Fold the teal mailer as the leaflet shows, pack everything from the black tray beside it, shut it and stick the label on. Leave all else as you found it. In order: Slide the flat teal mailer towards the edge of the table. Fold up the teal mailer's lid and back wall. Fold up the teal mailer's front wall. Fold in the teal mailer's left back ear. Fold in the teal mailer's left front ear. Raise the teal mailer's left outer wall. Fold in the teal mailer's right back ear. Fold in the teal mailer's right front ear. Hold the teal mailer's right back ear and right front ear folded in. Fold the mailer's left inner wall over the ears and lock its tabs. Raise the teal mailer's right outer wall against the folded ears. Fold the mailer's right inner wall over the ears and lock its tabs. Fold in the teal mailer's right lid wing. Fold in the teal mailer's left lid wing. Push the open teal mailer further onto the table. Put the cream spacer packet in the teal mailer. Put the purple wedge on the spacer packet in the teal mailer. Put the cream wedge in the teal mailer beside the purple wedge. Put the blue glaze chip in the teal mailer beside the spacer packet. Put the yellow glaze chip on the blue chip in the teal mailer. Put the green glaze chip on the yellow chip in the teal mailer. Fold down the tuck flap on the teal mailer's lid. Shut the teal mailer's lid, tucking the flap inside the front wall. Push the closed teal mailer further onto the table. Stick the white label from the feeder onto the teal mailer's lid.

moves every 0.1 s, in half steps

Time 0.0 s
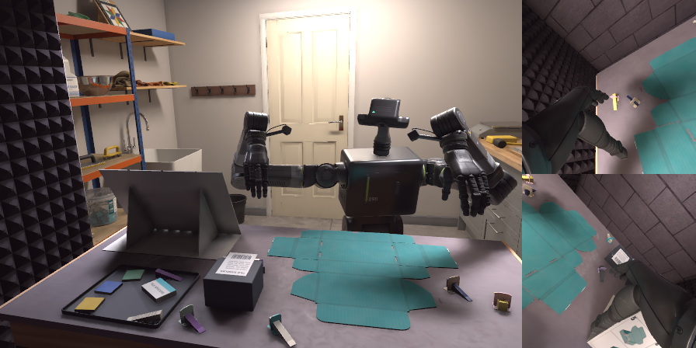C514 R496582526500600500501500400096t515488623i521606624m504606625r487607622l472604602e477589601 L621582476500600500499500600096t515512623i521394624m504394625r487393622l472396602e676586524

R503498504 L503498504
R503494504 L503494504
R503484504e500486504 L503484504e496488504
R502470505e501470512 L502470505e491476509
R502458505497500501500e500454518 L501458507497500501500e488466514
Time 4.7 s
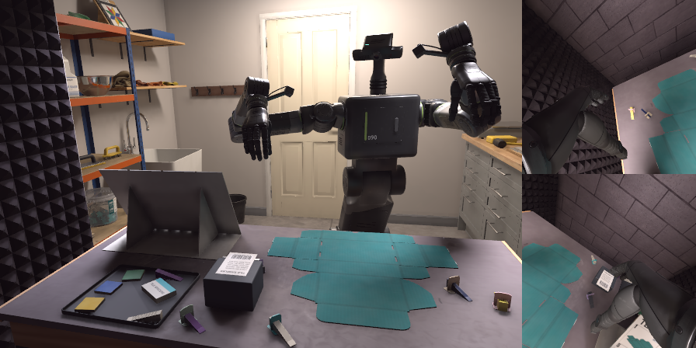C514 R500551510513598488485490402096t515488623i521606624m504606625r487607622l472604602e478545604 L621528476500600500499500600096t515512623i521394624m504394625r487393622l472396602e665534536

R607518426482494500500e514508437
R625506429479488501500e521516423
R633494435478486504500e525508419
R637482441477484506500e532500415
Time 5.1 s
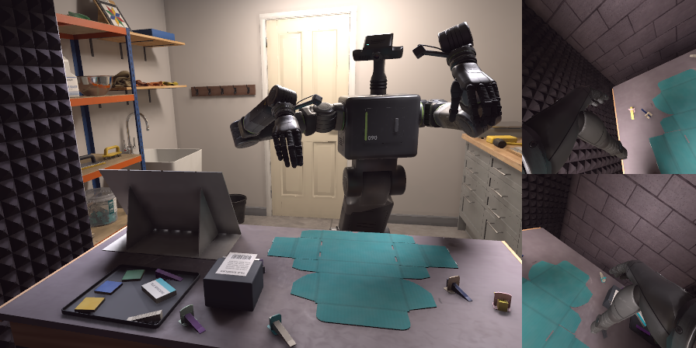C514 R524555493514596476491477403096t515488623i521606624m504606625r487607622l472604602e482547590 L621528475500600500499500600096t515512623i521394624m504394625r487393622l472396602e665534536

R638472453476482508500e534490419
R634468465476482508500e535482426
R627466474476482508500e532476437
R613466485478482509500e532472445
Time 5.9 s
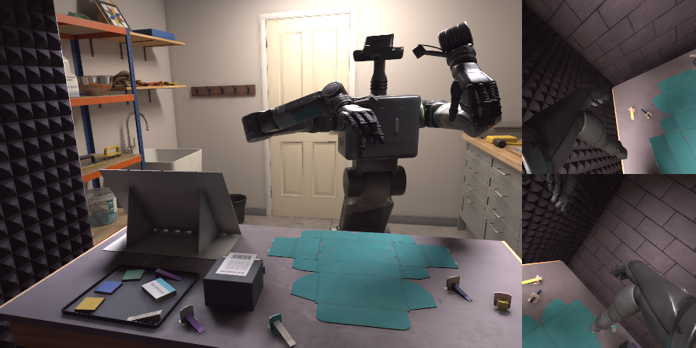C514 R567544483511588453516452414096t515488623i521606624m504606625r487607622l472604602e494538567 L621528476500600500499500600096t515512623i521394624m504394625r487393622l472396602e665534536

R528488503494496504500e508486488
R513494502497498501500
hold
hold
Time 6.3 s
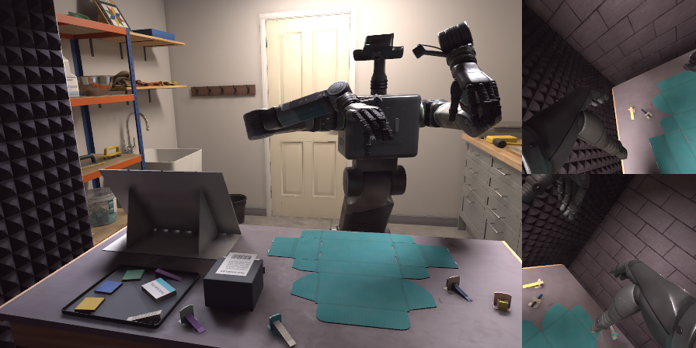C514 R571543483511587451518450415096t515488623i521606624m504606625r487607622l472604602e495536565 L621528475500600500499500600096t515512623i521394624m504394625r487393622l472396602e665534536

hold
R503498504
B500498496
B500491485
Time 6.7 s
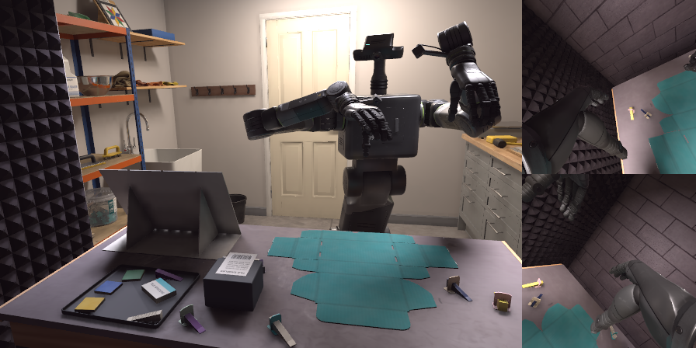C514 R570543483511587451518450415096t515488623i521606624m504606625r487607622l472604602e495536566 L621528475500600500500500600096t515512623i521394624m504394625r487393622l472396602e665534536

B500481469
B499472453
B498465441
B498461434
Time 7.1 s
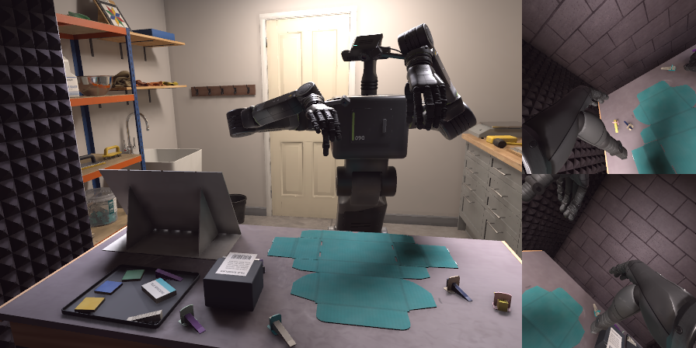C514 R536543492503587450505450413096t515488623i521606624m504606625r487607622l472604602e478536583 L585528477500600500515500599096t515512623i521394624m504394625r487393622l472396602e642534531

B498459431
B497459432
B497463437
B498469447
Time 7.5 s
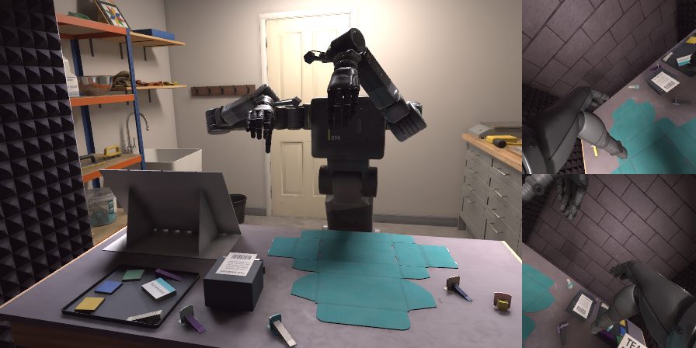C514 R500543509495587450490450414096t515488623i521606624m504606625r487607622l472604602e456536612 L545528486501600500532500595096t515512623i521394624m504394625r487393622l472396602e607534528

B499478461
B500487478
hold
hold
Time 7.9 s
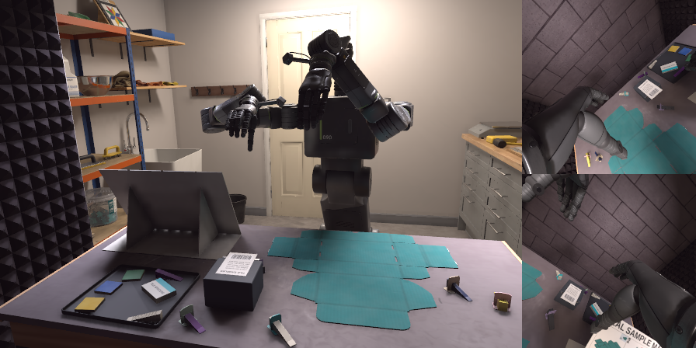C514 R486543518491587451483450415096t515488623i521606624m504606625r487607622l472604602e450536623 L529528492500600500539500592096t515512623i521394624m504394625r487393622l472396602e594534529

hold
hold
hold
hold
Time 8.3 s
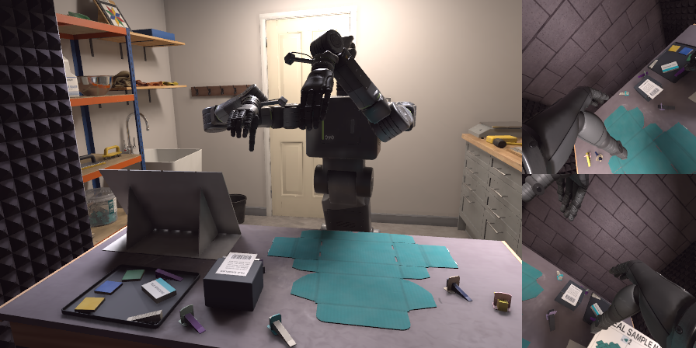C514 R486543518491587451483450415096t515488623i521606624m504606625r487607622l472604602e450536624 L530528491500600500539500592096t515512623i521394624m504394625r487393622l472396602e594534530

hold
hold
hold
hold
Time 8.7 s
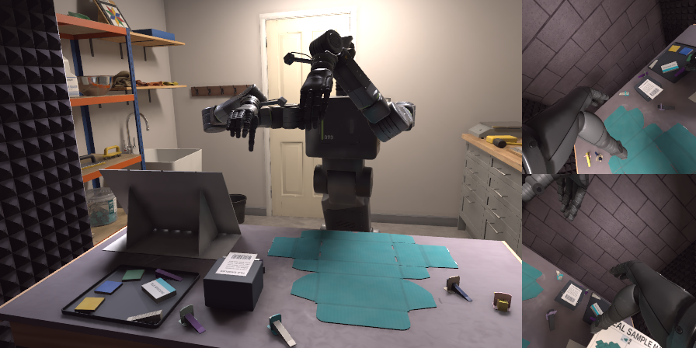C514 R486543518491587451483450415096t515488623i521606624m504606625r487607622l472604602e450536624 L530528491500600500539500592096t515512623i521394624m504394625r487393622l472396602e594534529

L504504500
L509516496504502502500
R501498503 L518532487505502503500
L531548478509502505500
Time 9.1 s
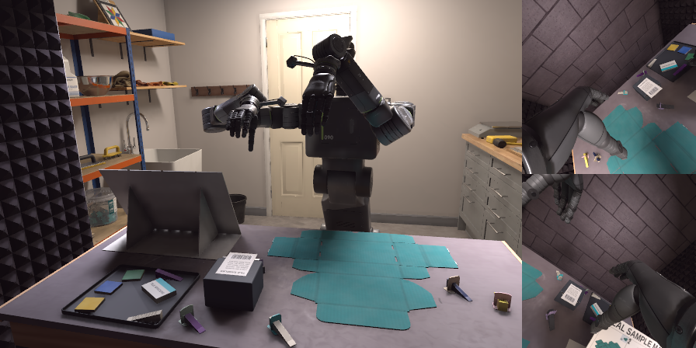C514 R486543518491587451483450415096t515488623i521606624m504606625r487607622l472604602e449536624 L531532490499600502540498592096t515512623i521394624m504394625r487393622l472396602e595537529

L544566471511502505500e528564489
L552580468513502506500e536576491
L562594466513502509500e545592496
L574602468512502508500e559596498
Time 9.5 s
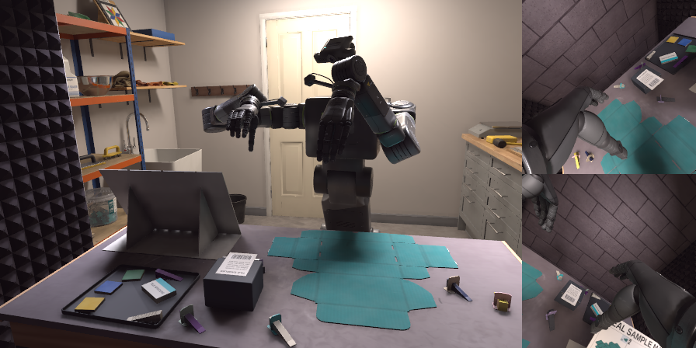C514 R486543518491587451483450415096t515488623i521606624m504606625r487607622l472604602e449536624 L540546484495599509541493591096t515512623i521394624m504394625r487393622l472396602e603551527

L587612470512498508500e566604506
L601620473511496505500e575606515
L611622480509496505500e580608527
L623622488508494502500e588602535
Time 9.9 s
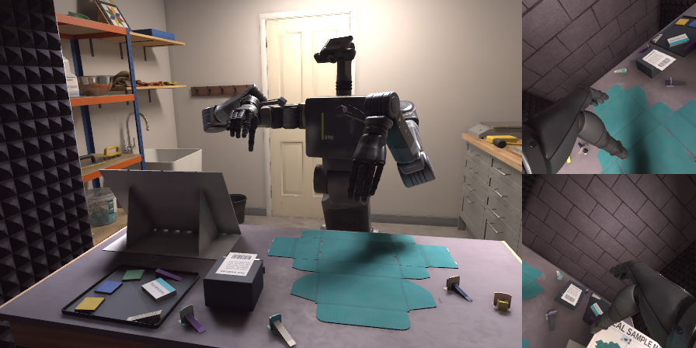C514 R486543518491587451483450415096t515488623i521606624m504606625r487607622l472604602e449536624 L561572479490598517540489591096t515512623i521394624m504394625r487393622l472396602e617572530

L627616497504494500500e592596544
L630608505502494496500e593584551
L631598515501494494500e592574558
L628588522498494490500e590562561
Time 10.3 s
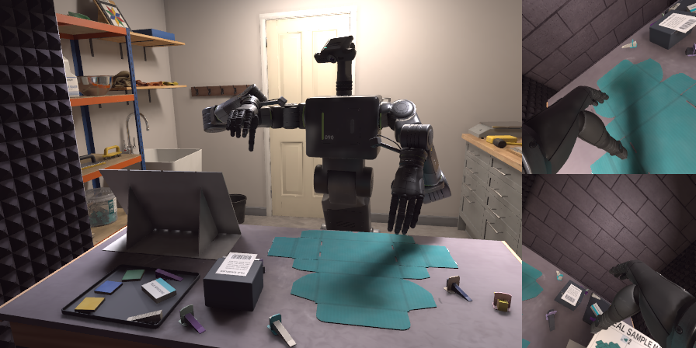C514 R486543518491587451483450415096t515488623i521606624m504606625r487607622l472604602e449536624 L586594480491598518535486593096t515512623i521394624m504394625r487393622l472396602e636590540

L618574528496494489500e584550560
L608560530497496487500e579536557
L597546531497498487500e569526550
L582534528497498487500
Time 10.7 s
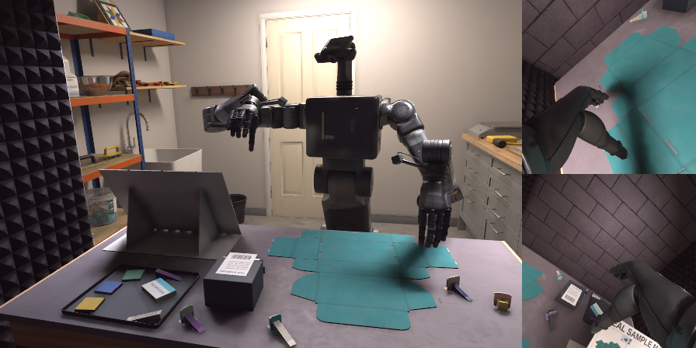C514 R486543518491587451483450415096t515488623i521606624m504606625r487607622l472604602e449536624 L607605485499599515532486594096t515512623i521394624m504394625r487393622l472396602e651598551

L566526524496500489500
L551516519497500492500
L535510515499500493500
L518504509
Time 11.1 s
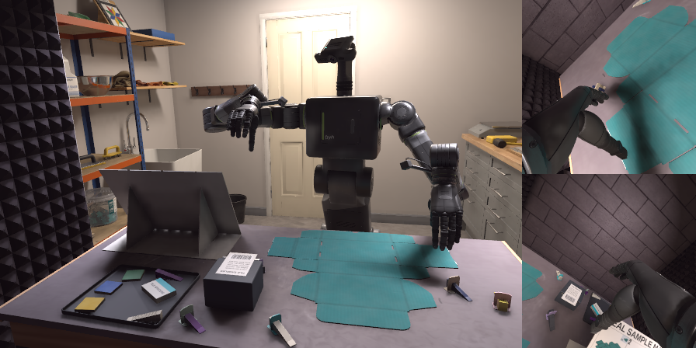C514 R486543518491587451483450415096t515488623i521606624m504606625r487607622l472604602e449536624 L616608488503599513531486594096t515512623i521394624m504394625r487393622l472396602e660600557

hold
L501498503
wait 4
L501496503
hold
L501496503
hold
hold
